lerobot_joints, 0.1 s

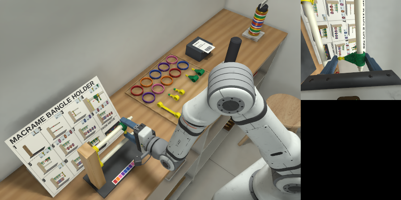R joints -45 34 135 -149 72 -95, 527 319 206, 95 27 -16, 16 2 99, 76. Torso joints 518. Base. Camera 15 547 1015, 54 -36 -76, -56 -83 0
{"j1.pos": -45.4, "j2.pos": 34.2, "j3.pos": 134.8, "j4.pos": -149.1, "j5.pos": 71.6, "j6.pos": -94.6, "grip.pos": 69, "t1.pos": 517.7, "forward.pos": 0.0, "left.pos": 0.0, "turn_left.pos": 0.0}

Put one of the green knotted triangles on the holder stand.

{"j1.pos": -51.0, "j2.pos": 35.3, "j3.pos": 131.0, "j4.pos": -142.8, "j5.pos": 69.9, "j6.pos": -97.2, "grip.pos": 60, "t1.pos": 517.7, "forward.pos": 0.0, "left.pos": 0.0, "turn_left.pos": 0.0}
